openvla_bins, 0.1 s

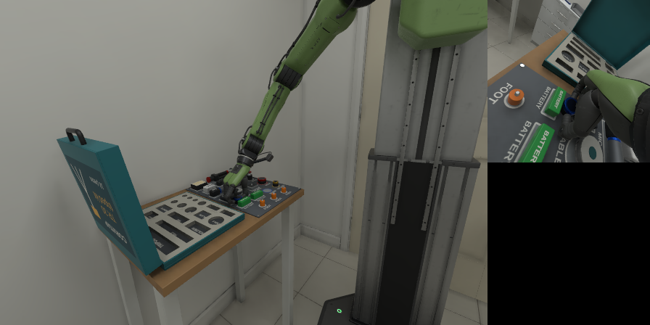R -24 144 799, 1 96 28, -69 21 -70, 17, tips 17 24 107, 17 68 108, 7 44 74, -10 40 66. Base. Camera 1159, -6 -96 -27

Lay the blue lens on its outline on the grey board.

128 128 128 128 128 128 43 128 127 127 128 130 128 128 128 128 128 128 128 128 128 128
